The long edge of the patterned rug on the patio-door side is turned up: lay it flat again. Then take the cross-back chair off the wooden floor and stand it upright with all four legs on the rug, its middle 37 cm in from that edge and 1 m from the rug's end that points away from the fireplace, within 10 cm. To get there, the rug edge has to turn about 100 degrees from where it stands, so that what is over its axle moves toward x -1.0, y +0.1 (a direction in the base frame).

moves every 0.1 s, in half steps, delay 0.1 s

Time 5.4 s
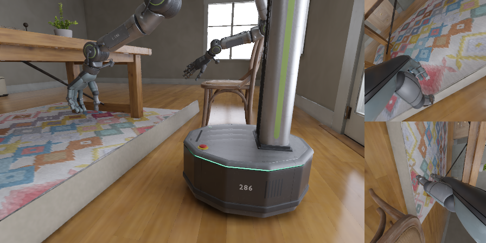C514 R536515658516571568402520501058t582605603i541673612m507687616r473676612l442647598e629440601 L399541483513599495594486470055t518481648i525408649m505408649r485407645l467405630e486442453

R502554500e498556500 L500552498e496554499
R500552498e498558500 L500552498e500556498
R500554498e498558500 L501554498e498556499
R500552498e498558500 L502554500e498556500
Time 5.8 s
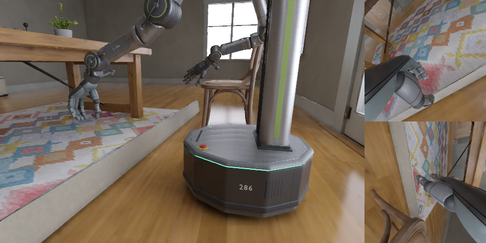C514 R536525658516571568402520501058t582605603i541673612m507687616r473676612l442647598e629449601 L399550483513599495594486470055t518481648i525408649m505408649r485407645l467405630e486451453

R502554500e498558499 L502556500e496554501
R502554500e498558500 L502554500e498554500
R502552500e498556500 L500554500e498554500
R502552500e498556500 L500552500e500556498
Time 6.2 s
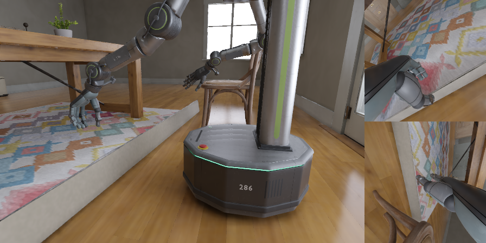C514 R536534658516571568402520501058t582605603i541673612m507687616r473676612l442647598e629458601 L399559483513599495594486470055t518481648i525408649m505408649r485407645l467405630e486460453

R500554498e498558500 L502554500e498554500
R500554498e498558499 L502554500e498554499
R500552498e498556499 L501554498e498554499
R502550500e498556500 L500552498e500554498
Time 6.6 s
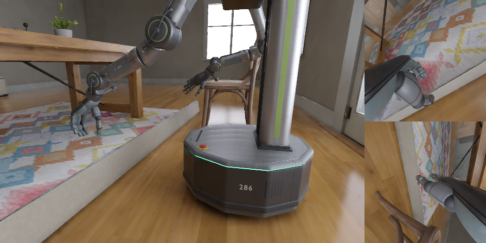C514 R536543658516571568402520501058t582605603i541673612m507687616r473676612l442647598e629468601 L399568483513599495594486470055t518481648i525408649m505408649r485407645l467405630e486469453

R502552500e498556500 L500552498e498554499
R502552500e498556500 L500552500e498554499
R500554500e498558499 L502554500e498554500
R500552500e498556500 L502552500e500554500
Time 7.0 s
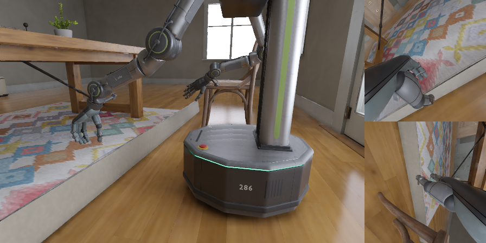C514 R536552658516571568402520501058t582605603i541673612m507687616r473676612l442647598e629476601 L399577483513599495594486470055t518481648i525408649m505408649r485407645l467405630e486478453

R500554500e498556499 L502554500e498552500
R500554498e498556499 L500554500e496552501
R501554498e498558499 L500554500e496554501
R500552498e498558500 L500552500e500556498
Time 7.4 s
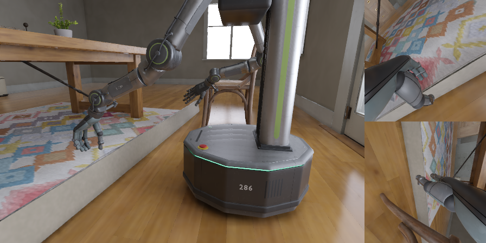C514 R536561658516571568402520501058t582605603i541673612m507687616r473676612l442647598e629485601 L400586483513599495594486470055t518481648i525408649m505408649r485407645l467405630e486487453

R502552500e498556500 L502554500e500556498
R500554500e498556500 L501554498e498554499
R502554500e498556500 L502554500e496552501
R500552500e498556500 L500552500e498552499
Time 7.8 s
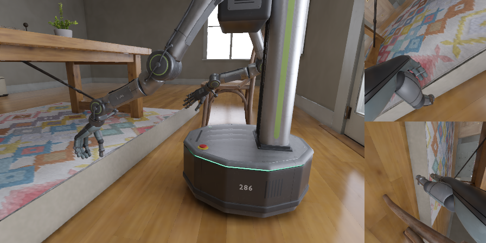C514 R536570658516571568402520501058t582605603i541673612m507687616r473676612l442647598e629495601 L400596483513599495594486470055t518481648i525408649m505408649r485407645l467405630e486497453

R500550500e498556500 L500550500e498554499
R500550500e498556500 L500552500e500554498
R500550500e500556500 L500552500e500556498
R502548500e500556502 L501550498e503558497
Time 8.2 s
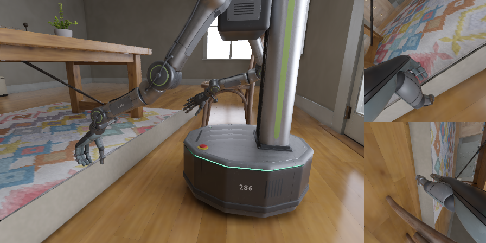C514 R536579658516571568402520501058t582605603i541673612m507687616r473676612l442647598e629503601 L399604483513599495594486470055t518481648i525408649m505408649r485407645l467405630e486505453

R502542500e503554503 L500544500e507560496
R502536500e503546503 L502536500e507552496
R500528498e500536502 L500526500e503538497
R500518498e498524500 L500518500e500522498
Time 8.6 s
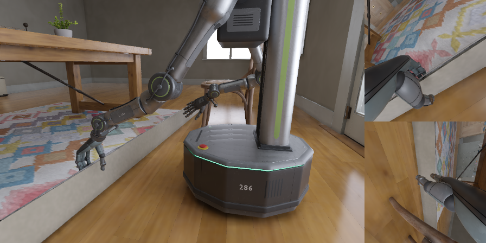C514 R536587658516571568402520501058t582605603i541673612m507687616r473676612l442647598e630513601 L400613483513599495594486470055t518481648i525408649m505408649r485407645l467405630e487517453

hold
hold
R502500500
hold
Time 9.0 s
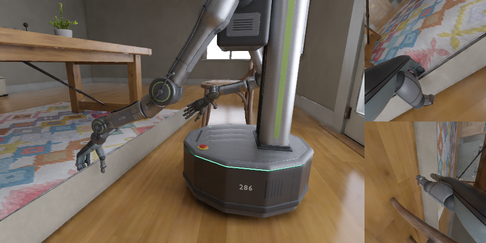C514 R536589658516571568402520501058t582605603i541673612m507687616r473676612l442647598e630515601 L399614483513599495594486470055t518481648i525408649m505408649r485407645l467405630e487518452

hold
R512498499507500496500 L527494494502500501500
R524494498512498491500 L555490487503500503500
R544490496523494484500 L579488479503500505500
R561486496530492479500 L583492479502500508500
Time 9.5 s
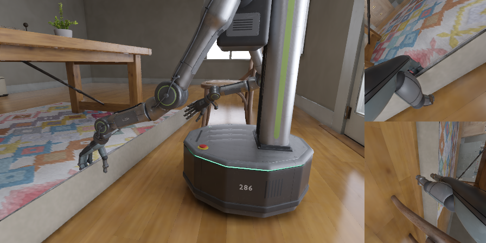C514 R539588658517568571403523502058t582605603i541673612m507687616r473676612l442647598e630515600 L404613482512599496594487469056t518481648i525407649m505407649r485407645l467405630e493521451

R572484493535490475500 L575516476503500512500
R576480493539492472500 L560544476506500515500
R578478490538492471500 L554564475506500517500
R578476490538494469500 L552572478506500517500
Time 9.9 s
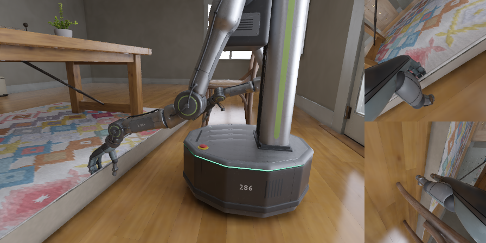C514 R550585658521551583406535502058t582605603i541673612m507687616r473676612l442647598e636514591 L415617479505600498595495469055t518481648i525408649m505408649r485407645l467405630e510529447

R576474491537496467500 L553574480506500515500
R576474493537498467500 L548570485506500515500
R573472495535500467500 L551558482
R571472498535502465500 L561544480t499494500
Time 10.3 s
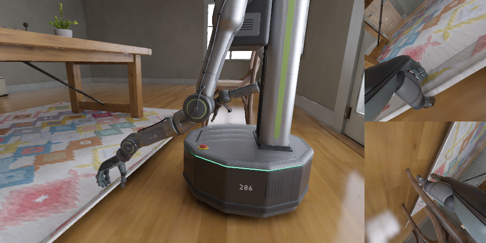C514 R563580657526528592414551509058t582605603i541673612m507687616r473676612l442647598e640512581 L424629475497600501595503469060t518486648i525408649m505408649r485407645l467405630e517531445

R562474500530502470500 L559526480t499493500
R549480501525502476500 L554514483
R530486503 L533506490t500494500
R515492501508502492500 L521506493500500500500t501500500
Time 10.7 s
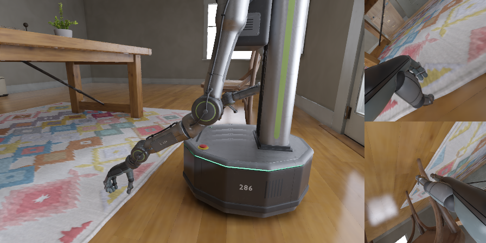C514 R573575657530508595423561519058t582605603i541673612m507687616r473676612l442647598e643511574 L432634473495600502595505469053t517479648i525408649m505408649r485407645l467405630e525533444

Lt500502500
hold
Lt500502500
R500500500
R504496501501500498500 L501492496
R512492506506498492500 L506478488
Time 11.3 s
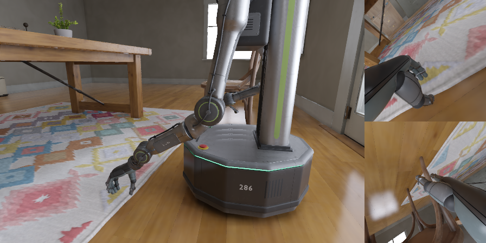C514 R574574657531506595425563521058t582605603i541673612m507687616r473676612l442647598e642511573 L434634472495600502595505469055t518481648i525408649m505408649r485407645l467405630e527533443

R523482511515498486500 L511458475
R535474519524498478500 L518438463
R544468521531500472500 L522422452
R549466524532500468500 L525414447500498502500
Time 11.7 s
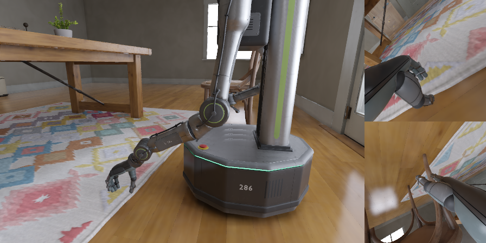C514 R578571660530495595430567526058t582605603i541673612m507687616r473676612l442647598e644510573 L436627468495600501595506469055t518481648i525408649m505408649r485407645l467405630e536535439

R547464524534500468500 L528414442
R545464526534500468500 L531418437501496506500
R541466527534502468500 L534422433502494508500
R540466532534504468500 L535426428502490510500
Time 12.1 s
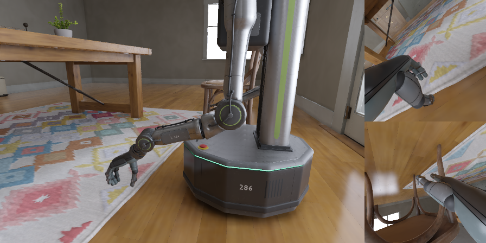C514 R584565663527475593441572537058t582605603i541673612m507687616r473676612l442647598e644510574 L440615460493600501595507470055t518481648i525408649m505408649r485407645l467405630e545535433

R539468534534506468500 L536430426503488512500
R538468538535506467500 L537434422503486514500
R537470543534508470500 L539438421504484516500
R534468550534512471500 L541440419504484516500
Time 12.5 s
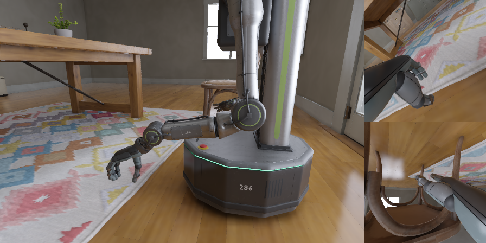C514 R591559668523453585456573552058t582605603i541673612m507687616r473676612l442647598e644510578 L445603448487599502596513476055t518481648i525408649m505408649r485407645l467405630e557533424

R532466556535516473500 L541440419502484516500
R529464561535518475500 L541440419502484516500
R528462565536522479500 L541440419502484518500
R527460570537524483500 L541440419502484518500
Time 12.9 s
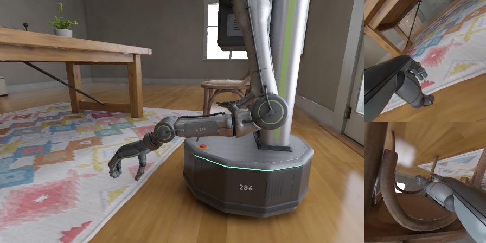C514 R596553676519433572472567569058t582604603i541673612m507687616r473676612l442647598e640511588 L451593435478597502596522485055t518481648i525408649m505408649r485407645l467405630e569529414

R523458573536528486500 L541440419502484518500
R523456573534530486500 L539440419502484518500
R521450571532532486500 L539440421502484516500
R518444568529532485500 L539442421502484516500
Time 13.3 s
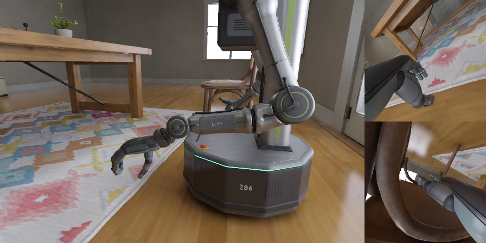C514 R600546687521418554489553584058t582604603i541673612m507687616r473676612l442647598e632513601 L458583421468595501595532494055t518481648i525408649m505408649r485407645l467405630e581523404

R514444558525530486500 L536446426502486516500
R511450547520526487500 L531454437501488514500
R507464531514520491500 L522468454500492510500
R504478518 L513482474
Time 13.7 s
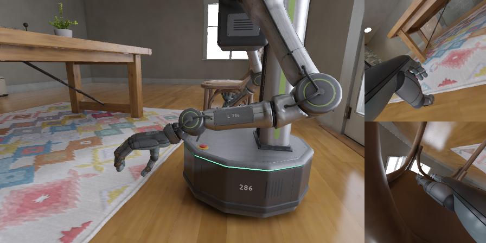C514 R603536696520409536508539592058t582604603i541673612m507687616r473676612l442647598e625513613 L463574409460592499592540502055t518481648i525408649m505408649r485407645l467405630e589514393

hold
L501498498500498502500
hold
hold
